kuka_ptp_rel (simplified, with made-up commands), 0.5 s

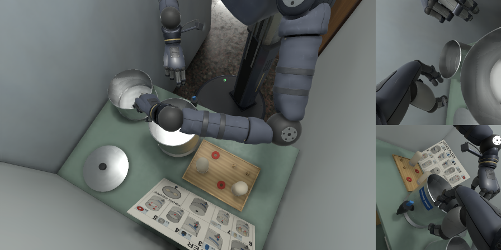R joints 23 28 -62 123 29 -55 -2, 358 57 226, 18 18 -97, 31 92 23, 40, tips 15 19 124, 23 74 125, 7 74 125, -10 40 66, -21 39 59. L joints 32 44 -40 100 84 -56 -81, 537 146 260, 48 -16 -86, 17 98 -9, 30, tips 15 -24 124, 24 -69 125, 6 -69 125, -10 -40 66, -21 -39 59. Torso joints 856. Base. Camera 508 519 995, -11 -33 -94, -88 46 -6

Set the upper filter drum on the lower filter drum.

R: PTP_REL {A1 -13.33, A2 -1.77, A3 13.68, A4 3.95, A5 -15.65, A6 -0.95, A7 20.62}
R: GRIP(40.7)
L: PTP_REL {A1 3.30, A2 -15.81, A3 -3.26, A4 -1.02, A5 -33.40, A6 -3.67, A7 47.48}
L: GRIP(29.6)
